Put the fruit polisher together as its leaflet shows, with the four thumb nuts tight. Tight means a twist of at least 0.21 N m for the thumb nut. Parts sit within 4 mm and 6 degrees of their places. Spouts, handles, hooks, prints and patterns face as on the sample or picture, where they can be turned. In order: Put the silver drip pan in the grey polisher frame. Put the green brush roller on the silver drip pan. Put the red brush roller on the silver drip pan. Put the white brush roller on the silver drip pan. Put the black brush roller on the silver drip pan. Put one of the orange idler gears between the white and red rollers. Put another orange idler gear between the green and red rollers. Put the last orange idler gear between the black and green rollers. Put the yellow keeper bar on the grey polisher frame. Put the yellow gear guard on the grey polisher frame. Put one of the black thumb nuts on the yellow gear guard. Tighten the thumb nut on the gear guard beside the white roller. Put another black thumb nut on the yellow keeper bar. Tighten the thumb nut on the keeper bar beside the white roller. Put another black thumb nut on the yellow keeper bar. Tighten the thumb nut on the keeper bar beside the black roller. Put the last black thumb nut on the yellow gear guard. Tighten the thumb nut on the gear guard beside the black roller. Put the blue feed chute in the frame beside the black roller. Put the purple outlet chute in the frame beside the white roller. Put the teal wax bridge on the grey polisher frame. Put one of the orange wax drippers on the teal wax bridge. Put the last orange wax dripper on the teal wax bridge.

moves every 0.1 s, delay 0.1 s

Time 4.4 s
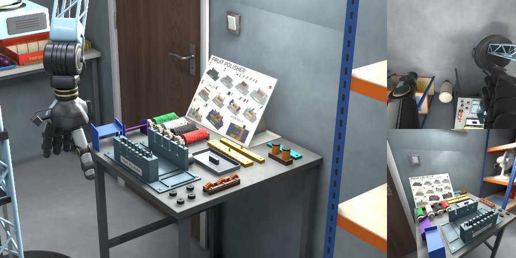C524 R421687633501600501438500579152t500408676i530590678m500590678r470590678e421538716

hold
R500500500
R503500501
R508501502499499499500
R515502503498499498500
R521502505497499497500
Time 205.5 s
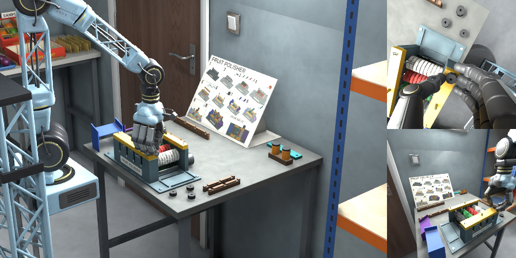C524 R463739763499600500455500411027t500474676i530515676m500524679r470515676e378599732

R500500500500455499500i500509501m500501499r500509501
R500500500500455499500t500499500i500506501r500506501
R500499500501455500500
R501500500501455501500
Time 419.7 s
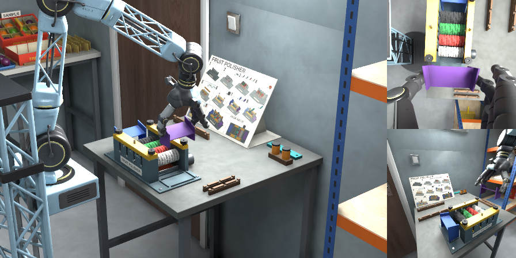C524 R487722765484596522579499561106t500432676i530598676m500562678r470602674e397600735

R500549498
R500553500
R500549500
R500538500
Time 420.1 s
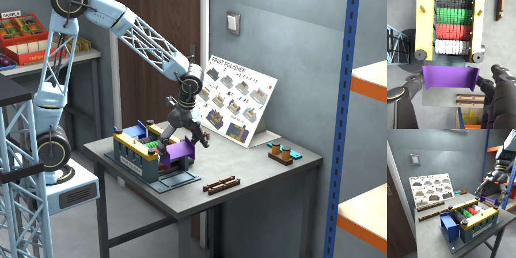C524 R487741764483596522580500561106t500432676i530598676m500562678r470602674e407602738

R500527499
R500516500
R500509500
R500505500
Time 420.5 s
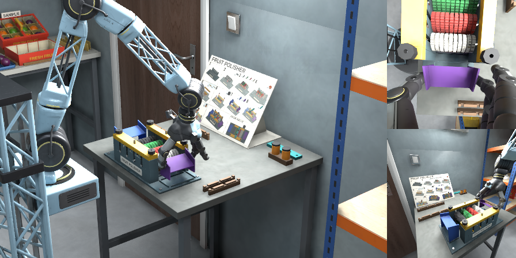C524 R487751764484596522580500561106t500432676i530598676m500562678r470602674e415604740

hold
hold
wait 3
R499504502501501500500
R498509504502501500500
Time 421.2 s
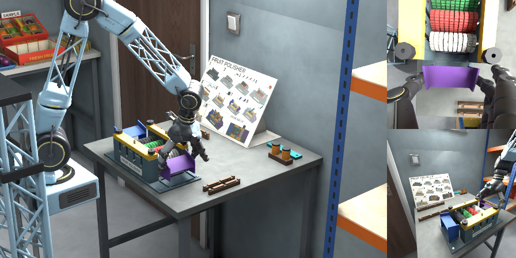C524 R487752764484596522580500561106t500432676i530598676m500562678r470602674e416604741

R498512504
R499511502
R499509501
R500506500
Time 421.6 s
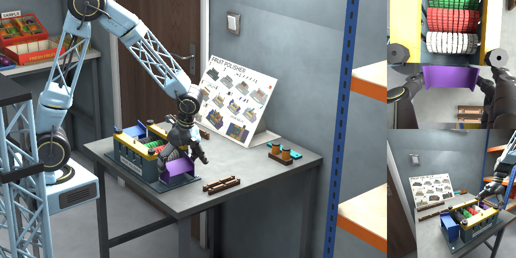C524 R486756765484596523580499560106t500432676i530598676m500562678r470602674e419605741

hold
hold
hold
R500501500
R500503500
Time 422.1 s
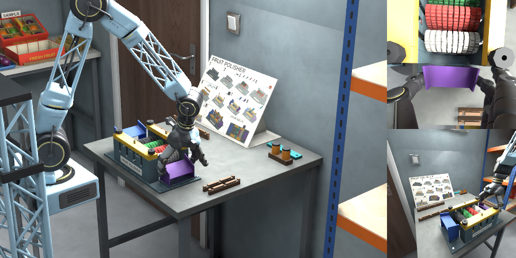C524 R486758765484596523580499560106t500432676i530598676m500562678r470602674e420606742

R500505500
R500500500
hold
R500500500
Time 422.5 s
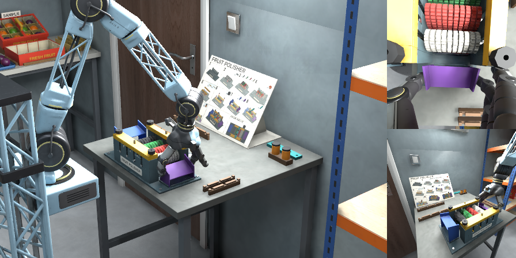C524 R486758765484596524580498560106t500432676i530598676m500562678r470602674e421606742

hold
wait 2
Rt500513500i500501499m500481499r500506497
Rt500505500m500492500r500503498
Rt500499500i500500501m500500501r500499500
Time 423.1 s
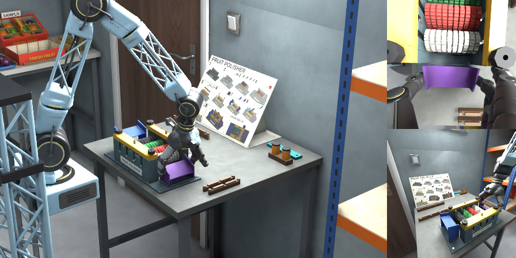C524 R486758765484596523580498560106t500432676i530598676m500562678r470603674e421606742

Ri500500501m500501500r500496502
Ri500499501r500499501
Rt500499501i500501499m500501500
Rt500497501i500506496m500503500r500504498
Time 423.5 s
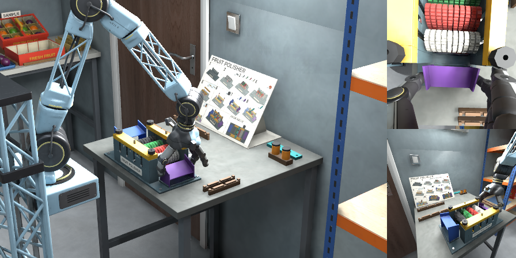C524 R486758765484596523580499560110t500430676i530598676m500564678r470602674e421606742

Rt500495501i500506496m500504500
Rt500495500i500515490m500505500r500507496
Rt500495500i500519488m500507500r500508494
Rt500496499i500519487m500506500r500514490
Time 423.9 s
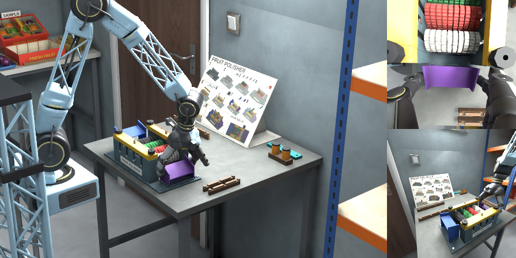C524 R486758765484596523580499560118t500426677i530598676m500568678r470606672e421606742

R500496499i500519486r500511492
R501491498i500514489
R503484496t500501500r500505496
R504478495i500505496r500505495
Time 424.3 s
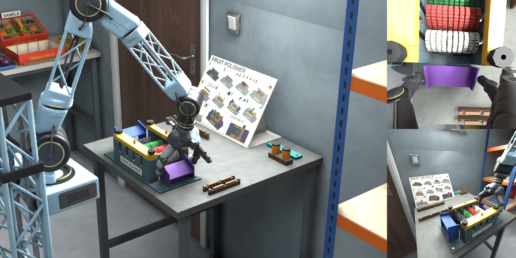C524 R486757765484596523580499560128t500422676i530618663m500573678r470617664e419605741

R504478494t500502500i500503497r500505495
R503482495t500502500
R502490497r500507494
hold
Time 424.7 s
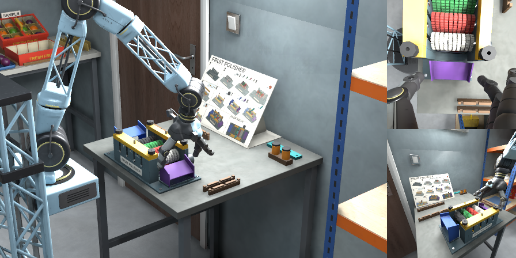C524 R488749763484596523580498560126t500424676i530624658m500573678r470618663e414604739

hold
R501494501
R503487503498500501500t500503500m500497500
R510485509496499501500t500507500m500493500
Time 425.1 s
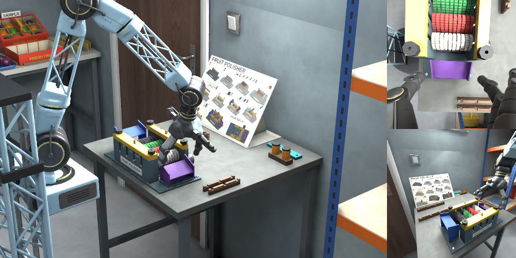C524 R488747762484596523580499560125t500424676i530624657m500573678r470624657e414603739

R519488515495499501500t500510500m500490500
R531496524495499501500t500510500m500489500
R539502530494500502500t500508500m500489500
R547506536493499502500t500506500m500489500
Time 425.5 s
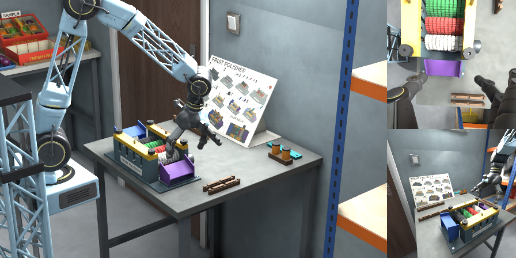C524 R495742768483597517579503561107t500433676i530624657m500564678r470625657e417605742

R550507539493499501500t500506500m500488500
R551507540493499501500t500507500m500488498
R551507540493499501500t500508500m500488493
R552507540492499501500t500509500m500489488
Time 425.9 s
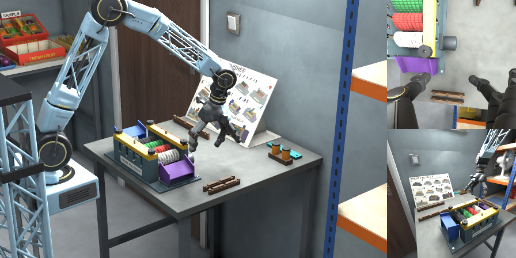C524 R514745783480598507579512561087t500439676i530624657m500549678r470625657e435614755

R551507540492499500500t500509500m500490485
R550507539493499500500t500508498m500496493
R548507538494499501500t500509493m500496494
R545507535493499501500t500510488e540545524
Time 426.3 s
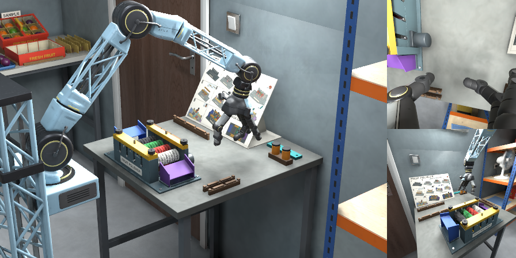C524 R535747799478597496577520560063t500449676i530624657m500536663r470625657e452629769

R542508534493499501500t500511484e540547517
R538510529494499500500t500509491e536547516
R533513524495499500500t500503501i500497503m500495498r500498502
R524514518496500500500t500497502i500501500m500500499r500500499
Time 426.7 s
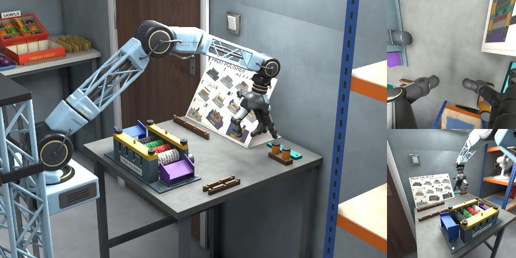C524 R552750813476596487576528559047t500463661i530624657m500533660r470625657e468648778

R514513512497500500500t500500496m500501500
R507511505t500501497i500501499m500501500r500501499
R503508502499499500500t500502501i500498502m500495499r500501499
Rt500501499i500501499m500501501r500504496
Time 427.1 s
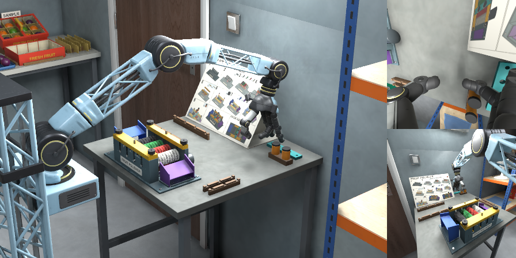C524 R559756819475595482576531557046t500464659i530624658m500533660r470621661e475661783

R500502500500500500500m500502501r500505496
hold
hold
Rr500501499
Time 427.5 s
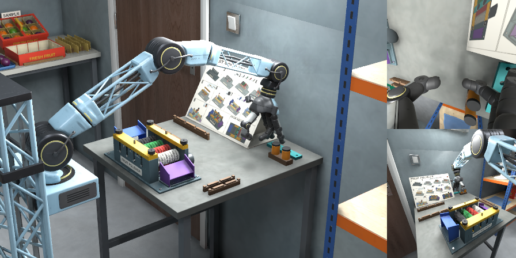C524 R559757819475595481576531557045t500465659i530623658m500533660r470624658e475662784

R500499500
hold
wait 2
R500501500
R500504499
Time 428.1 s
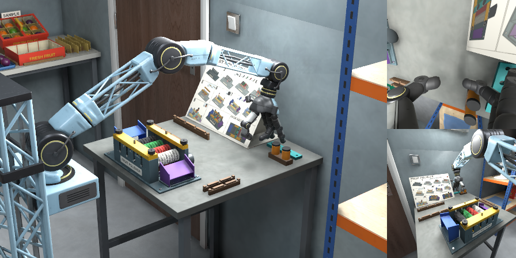C524 R559757819475595482576531557045t500465658i530623658m500533660r470625657e475662784

R500506499500501500500
R500506499
R500505500
R500506500
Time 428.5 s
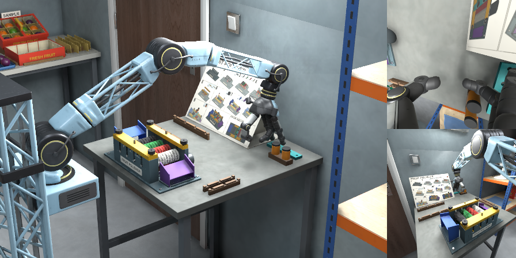C524 R559759818475595482576531557045t500465658i530623658m500533660r470625657e476663784

R500506500
R500506500
R500506500
R500506500
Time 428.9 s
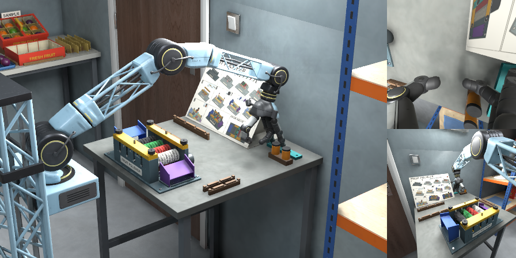C524 R559761818475595482576531557045t500465658i530623658m500533660r470625657e476664784

R500506500
R500500500
R500499500
Ri500502498
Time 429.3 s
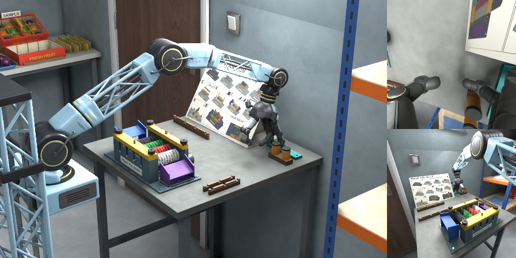C524 R560762818476595482576530557045t500465658i530623658m500533660r470625657e476663784

hold
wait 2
Ri500503497
R499501499499500500500
R499502499
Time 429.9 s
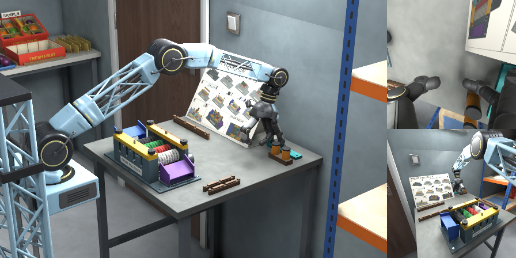C524 R560762818475595482576531557045t500465658i530624658m500533660r470625657e476664784

R499502497499499500500i500503497
R500502495499496500500i500503496
R501501493499493501500
R501500491499490501500
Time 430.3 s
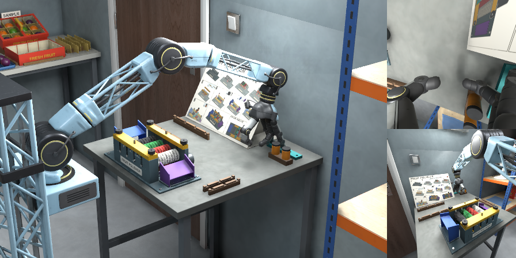C524 R560763817477595481575530559045t500465658i530625656m500533660r470625656e476663784

R502500487500487501500i500504496
R502500485499484501500r500499501
R504500484499482501500i500504495
R505499485499481501500i500502497r500499501
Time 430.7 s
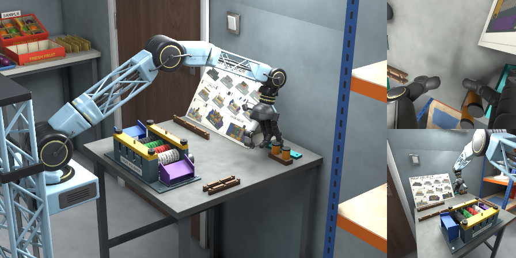C524 R561763812481595476562530572045t500465658i530626655m500533660r470625656e475660782

R505499485499481501500i500502497r500499501
R506499486499482501500i500502497r500499500
R505500488499482500500i500504495r500501499
R505499488500482500500i500504496r500499500
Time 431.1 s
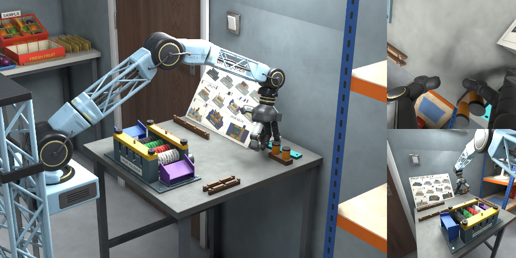C524 R563762806487595472541531586045t500465658i530623658m500533660r470625657e474657780

R505499489500482500500i500504497
R506499489499482500500r500499501
R505500489499482500500i500501499
R505500490500482500500
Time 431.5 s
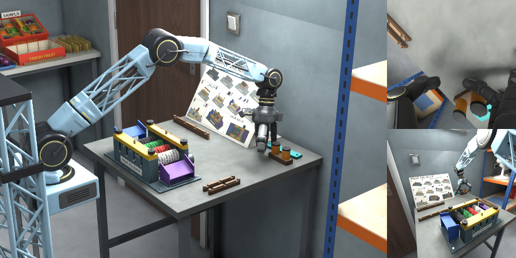C524 R566762802495595469518531593045t500465658i530626656m500533660r470625656e473654778

R505500490500482500500i500499501
R505501491500482500500
R504503493500482500500
R503502492500483500500
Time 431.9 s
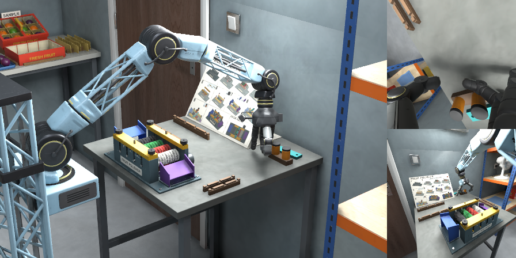C524 R568763798502595469493531595045t500465658i530625657m500533660r470625657e471650775

R502501491500482500500
R501502491500482500500
R499502490500481500500
R497502489500481500500
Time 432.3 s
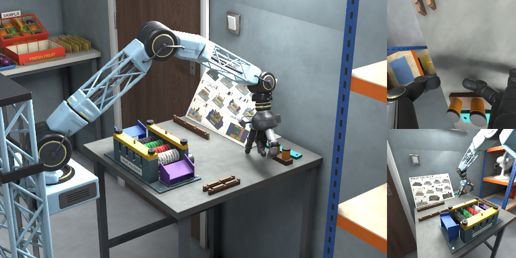C524 R569764794510595470469531590045t500465658i530625657m500533660r470625657e470646771

R493502488500483500500
R490502487500487500500
R487501486500490500500
R486501484500491500500
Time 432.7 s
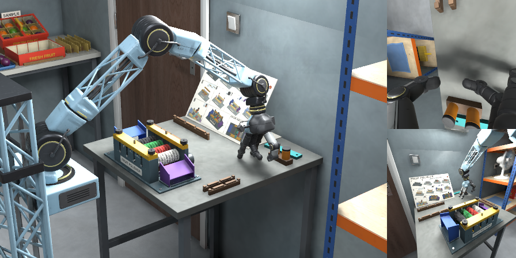C524 R566765790517595473450532581045t500465658i530625657m500533660r470625657e466640766

R486502485500493501500
R486502488500496501500
R488502491500498500500
R490501492
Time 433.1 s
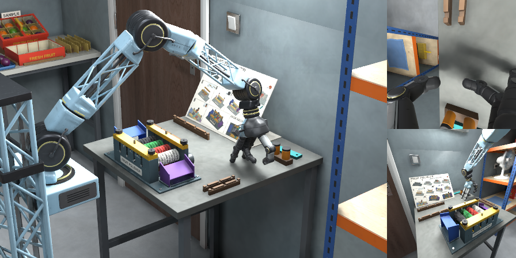C524 R561765784518595475443531576045t500465658i530625657m500533660r470625657e462634761

R494500495
R497501497
Ri500499501
hold
Rr500499501
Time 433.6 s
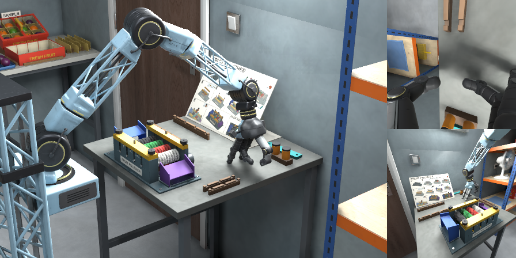C524 R559765782519595475443531576045t500465658i530625656m500533660r470625656e461632760

R500499500
R500493500
R500487500500502500500
R500481501500508499500
R501478502500514499500
